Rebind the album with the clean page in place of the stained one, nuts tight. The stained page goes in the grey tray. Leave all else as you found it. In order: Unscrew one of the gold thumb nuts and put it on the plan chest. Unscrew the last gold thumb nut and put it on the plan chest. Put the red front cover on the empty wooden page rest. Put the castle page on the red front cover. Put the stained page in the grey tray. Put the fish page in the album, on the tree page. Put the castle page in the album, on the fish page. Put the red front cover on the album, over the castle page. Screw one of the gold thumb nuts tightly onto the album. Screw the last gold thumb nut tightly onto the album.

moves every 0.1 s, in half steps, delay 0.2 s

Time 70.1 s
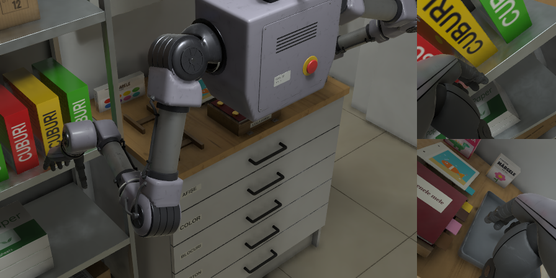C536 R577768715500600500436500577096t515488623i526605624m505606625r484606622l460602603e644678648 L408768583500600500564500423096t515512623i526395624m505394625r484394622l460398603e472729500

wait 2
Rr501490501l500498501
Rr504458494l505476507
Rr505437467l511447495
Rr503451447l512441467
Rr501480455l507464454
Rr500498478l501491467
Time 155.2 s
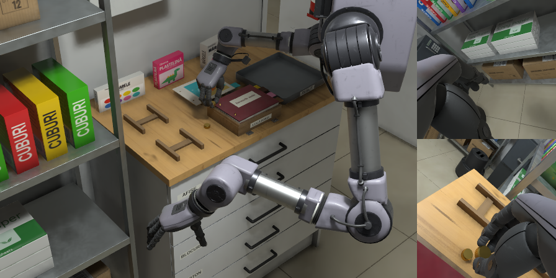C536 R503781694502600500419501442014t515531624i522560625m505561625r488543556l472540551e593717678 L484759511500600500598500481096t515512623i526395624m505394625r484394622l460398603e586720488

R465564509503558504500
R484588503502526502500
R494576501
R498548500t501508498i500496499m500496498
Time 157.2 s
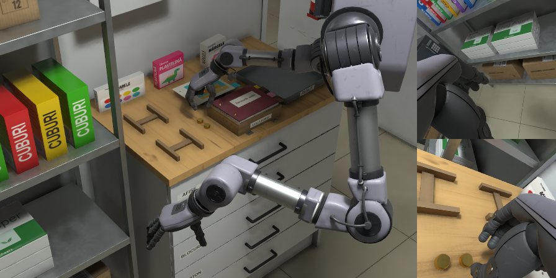C536 R498782697500600500400500501026t515526624i522568625m505567625r489540566l473538559e596723668 L484759511500600500598500481096t515512623i526395624m505394625r484394622l460398603e586720488

R570488514500598502500t500501500
R570492516500602500500t500505499i500498499m500498499r500500499l500500499
R570494516500602500500t500502500i500498500m500498500r500501500l500499500
R570494517500600500500i500500501m500499500
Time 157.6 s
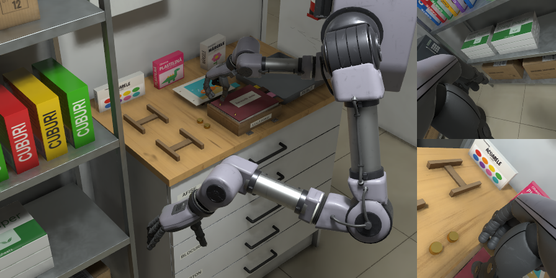C536 R513778700500600499424501565024t515528624i522567625m505566625r489540566l473538559e609725659 L484759511500600500598500481096t515512623i526395624m505394625r484394622l460398603e586720488

R573496521494598499500t500504499i500498500m500498500r500500499l500500499
R576494535480596502500t500501500i500499500m500499500r500499500l500501500
R579494553461588509500i500498500
R577498565448574516500t500503499i500497499m500498499r500500499l500500499
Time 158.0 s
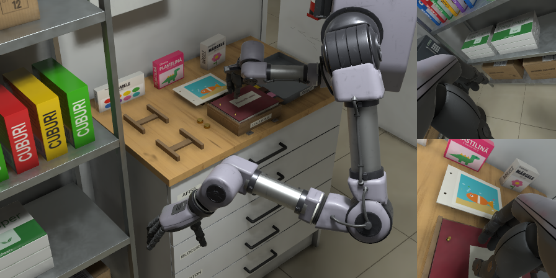C536 R526777703497600495478504597019t515531623i522565625m505564625r489540565l473538559e611725654 L484759510500600500598500481096t515512623i526395624m505394625r484394622l460398603e586720488

R571500566440558519500t500498500i500501500m500501500r500501500l500499500
R560500560441544523500t500502500i500499500m500499500
R555500555443538523500t501506499i500497499m500497499r500500498l500500498
R548500548449534520500t501510498i500495499m500495499r500500497
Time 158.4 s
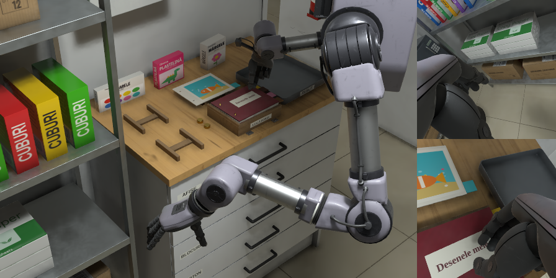C536 R542776716472587460525547585019t515530623i522564625m505564625r489540565l473537559e626698692 L484759511500600500598500481096t515512623i526395624m505394625r484394622l460398603e586720488

R543500545455532521500t500497501i500501501m500501501r500500501l500500501
R541502545457532520500
R541502547457530518500
R539502546461528517500i500501500
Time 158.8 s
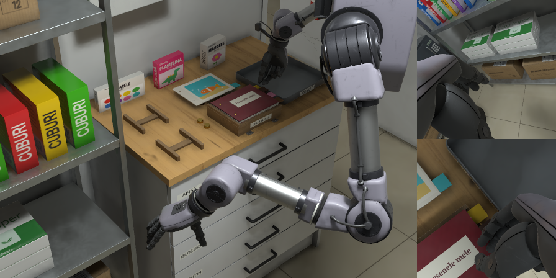C536 R550776723451567444532574559013t515534623i522562625m505562625r489540565l473537558e626676708 L484759511500600500598500481096t515512623i526395624m505394625r484394622l460398603e586720488

R541502545461530519500
R528500529470522516500
R510498510485510509500
hold
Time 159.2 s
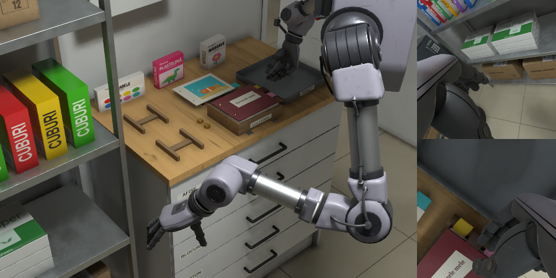C536 R558775733429539441529592526018t515530624i522564625m505564625r489540566l473537559e623674710 L484759511500600500598500481096t515512623i526395624m505394625r484394622l460398603e586720488

hold
R500504500502500498500
R496526499507500493500
R493548495512498486500
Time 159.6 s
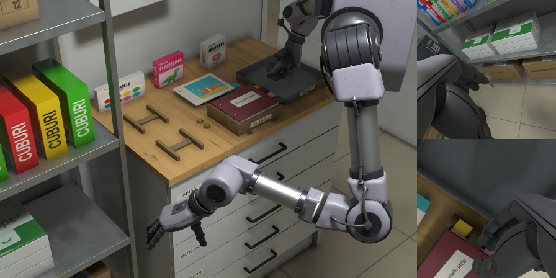C536 R558776733428538441529593524018t515530624i522564625m505564625r489540566l473537559e623675710 L484759511500600500598500481096t515512623i526395624m505394625r484394622l460398603e586720488

R488550490514498479500
R484538491518500476500
R482526489519500480500
R481520483516500485500
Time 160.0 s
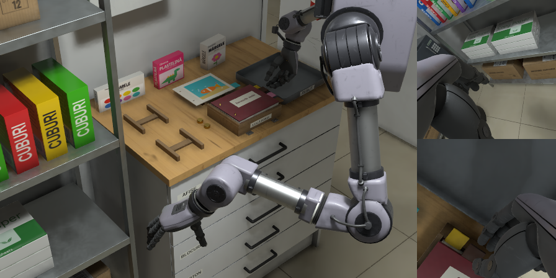C536 R556786732436553445541585534019t515530624i522564625m505564625r489540566l473537559e623686704 L484759511500600500598500481096t515512623i526395624m505394625r484394622l460398603e586720488

R476512482
R476502482t500501500i500498500m500498500
R488494490497500505500t500503499
R500492498492500510500t501511497i500494498m500495498r500500498l500501498
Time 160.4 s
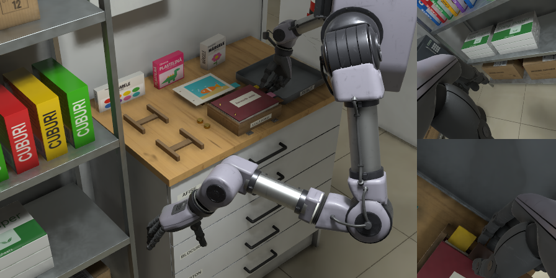C536 R551788729439561449547579539018t515530624i522564625m505563625r489540566l473537559e623691700 L484759511500600500598500481096t515512623i526395624m505394625r484394622l460398603e586720488

R507492505486500515500t500501500i500499500m500499500r500499500l500501500
R507494505485500519500t500505499i500496499m500497499r500500499l500500499
R505496503484500523500t501510497i500494498m500495498r500500497l500500498
R505496503482500526500t500497501i500501500m500501500r500500501l500500501
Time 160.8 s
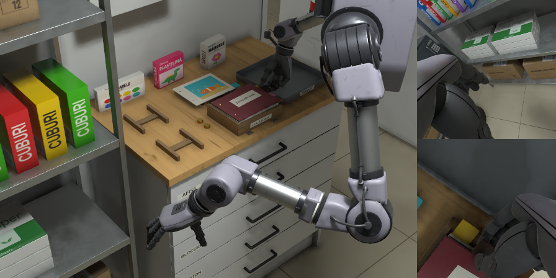C536 R552787729434550444538587532010t515535623i522560625m505560625r489540565l473538559e623689702 L484759511500600500598500481096t515512623i526395624m505394625r484394622l460398603e586720488

R505496503482500526500t499493502i500504501l500500502
R505496503482500526500t500501500i500500501m500499500r500500502
R502498500483498528500t503524490i499488496m500488495r500501498l500500498
R502498500485498527500t506541477i498478490m500479489r500500497
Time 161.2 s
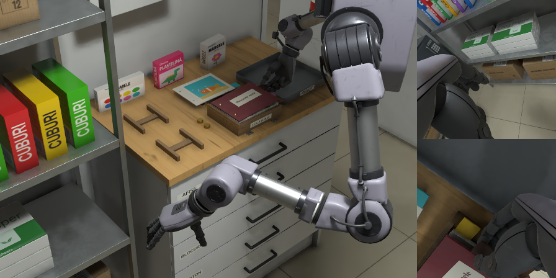C536 R552785729426529440521596520010t515535624i522561625m505560625r489540566l473538559e619691702 L484759511500600500598500481096t515512623i526395624m505394625r484394622l460398603e586720488

R502498498489498518500t506538474i498478489m500480488r500500497
Rt506537475i498478489m500479488r500500497l500500498
R500498500500500500500i498477489r500500497l500500498
R500500500r500500497l500500498
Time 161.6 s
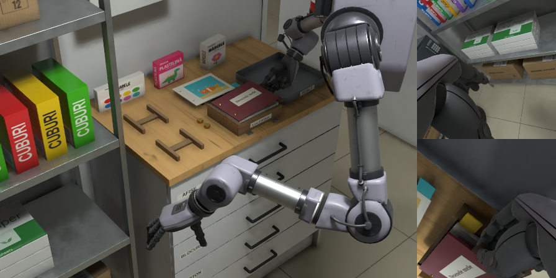C536 R552784729423514437507599513000t515544621i521556624m505556623r489540562l473538557e613696700 L484759511500600500598500481096t515512623i526395624m505394625r484394622l460398603e586720488

Rt507537474r500501497l500500498
hold
Rr500501498l500501498
R500500502495500505500
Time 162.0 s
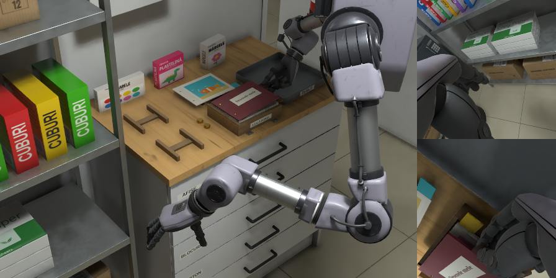C536 R552784729423514437508599513000t515544621i521556624m505555623r488541558l473538554e613695700 L484759511500600500598500481096t515512623i526395624m505394625r484394622l460398603e586720488

R500500502492500512500i498477488r500501498l500501498
R498498500490500514500
R500494498490500512500
R500488498493500507500r500501500l500501499
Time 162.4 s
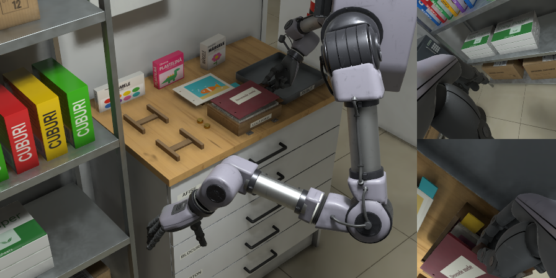C536 R552784729423506437501600508000t515544621i521556624m505555623r488542556l473539552e607698700 L484759511500600500598500481096t515512623i526395624m505394625r484394622l460398603e586720488

R500484498
R502488500
hold
hold
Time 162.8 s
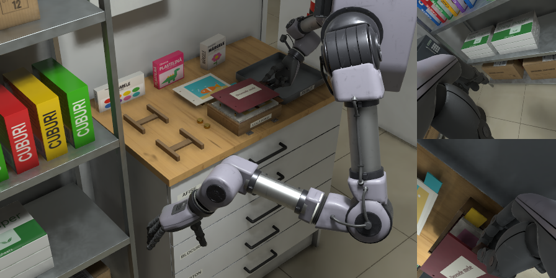C536 R552781729423502437498600506000t515544621i521556624m505555623r488543556l472540551e608697700 L484759511500600500598500481096t515512623i526395624m505394625r484394622l460398603e586720488

R500498500498500500500
hold
hold
R493476493500502500500
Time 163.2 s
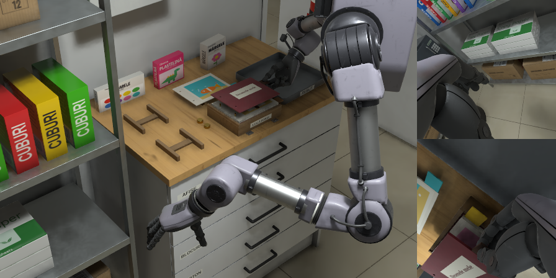C536 R552781729423502437498600505000t515544621i521556624m505555623r488543556l472540551e608697700 L484759511500600500598500481096t515512623i526395624m505394625r484394622l460398603e586720488

R483450483502506500500
R473452462502510500500
R454476437500516498500
R441494421499522496500
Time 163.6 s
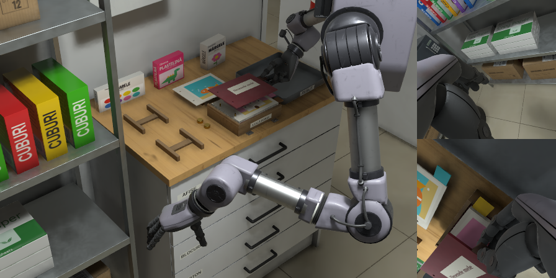C536 R549774725420503440499600507000t515544621i521556624m505555623r488543556l472540551e620688704 L484759511500600500598500481096t515512623i526395624m505394625r484394622l460398603e586720488

R438500418499524496500
R443500423500522498500
R449500432502518498500
R455500443502516498500
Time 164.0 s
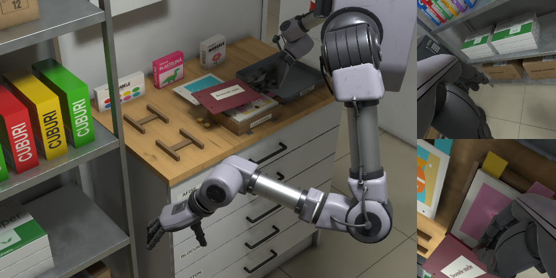C536 R536773708411506454503600506000t515544621i521556624m505555623r488543556l472540551e628685702 L484759511500600500598500481096t515512623i526395624m505394625r484394622l460398603e586720488

R455498445500516498500
R455498445500516498500
R455500445502516500500
R450500438502518500500
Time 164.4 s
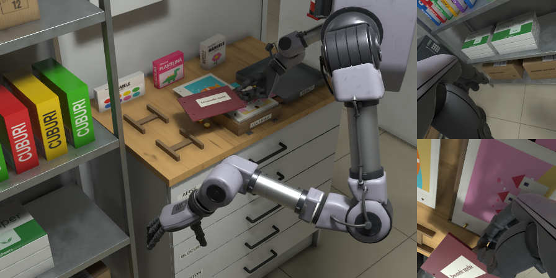C536 R526773696407508464506600507000t515544621i521556624m505555623r488543556l472540551e633696691 L484759511500600500598500481096t515512623i526395624m505394625r484394622l460398603e586720488

R442502429502522498500
R435500425501524496500
R434500421504524497500
R437510424503522495500
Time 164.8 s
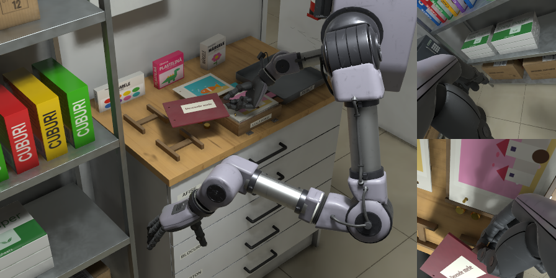C536 R513773682403510478509599507000t515544621i521556624m505555623r488543556l472540551e631715666 L484759511500600500598500481096t515512623i526395624m505394625r484394622l460398603e586720488

R445524433503520493500
R459542455502514489500
R479564475502508487500
R493564495502502489500
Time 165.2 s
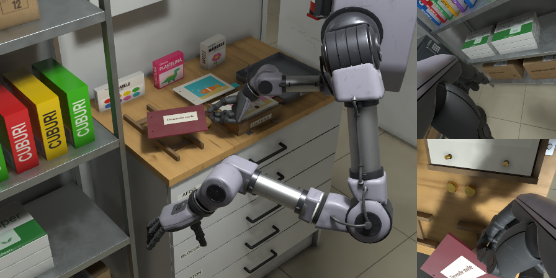C536 R501778669402516492515599507000t515544621i521556624m505555623r488543556l472540551e618726639 L484759510500600500598500481096t515512623i526395624m505394625r484394622l460398603e586720488

R500548500501500494500t508536476i498478488m500480488
R500528500t504519491i499489495m500490495
Rt499500500i500500501m500500501
R500504500500500490500t499500500i500501500m500501500
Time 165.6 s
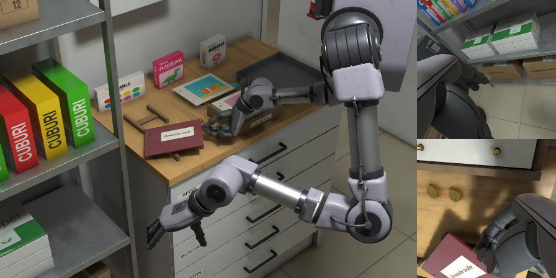C536 R501789668402521493521598508000t516543621i521556624m505555623r488543556l472540551e613727636 L484759511500600500598500481096t515512623i526395624m505394625r484394622l460398603e586720488

R500504500500500478500t499500500
R496504501498502470500t500501499
R496506501500502465500t500501499i500501500m500499499
R496506501500502465500t500499499i500502500m500501499
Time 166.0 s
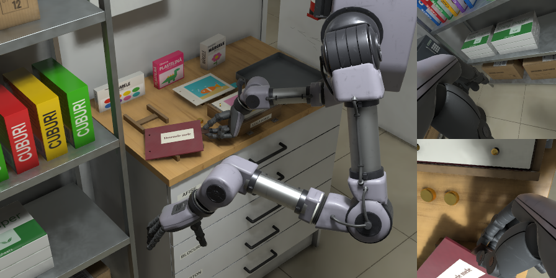C536 R501791668406534494534594507002t515541622i521558624m505558624r488543556l472540551e608728636 L484759511500600500598500481096t515512623i526395624m505394625r484394622l460398603e586720488

R496508501500502465500
R494510501498502468500t500496499i500503500m500503499
R492510499498502468500t500498500i500501500m500502499
R492510499499500472500t500492502i500504501m500506501r500498504l500499503
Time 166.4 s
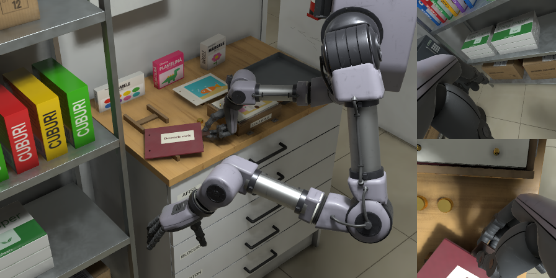C536 R500794668418557495557582506005t515539621i522560624m505560623r488543556l472540551e597729635 L484759511500600500598500481096t515512623i526395624m505394625r484394622l460398603e586720488

R492512499500500476500t500492503i500504501r500499505l501498505
R494510501499500484500t500492503r500499505l501498506
Ri500502500m500501501r500499505l500499505
Rm500500501r500499504
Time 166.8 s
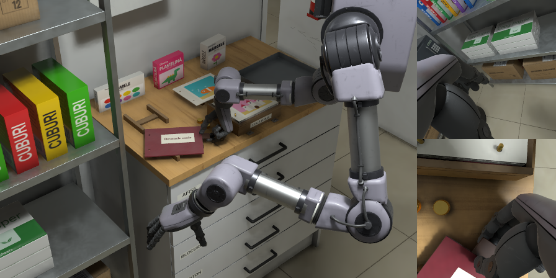C536 R499796668428570494569572505018t515532623i522564625m505565624r488542560l473538555e589729636 L484759511500600500598500481096t515512623i526395624m505394625r484394622l460398603e586720488

Rt500499500r500499503l500500502
Rr500499502
R512500500
R529500501
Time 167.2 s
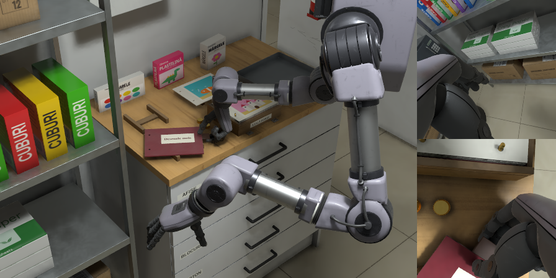C536 R499796668429571494570571505022t515528624i522565625m505566625r489540565l473538559e587729636 L484759511500600500598500481096t515512623i526395624m505394625r484394622l460398603e586720488

R537480503
R531448504
R524426508
R521418514500496502500
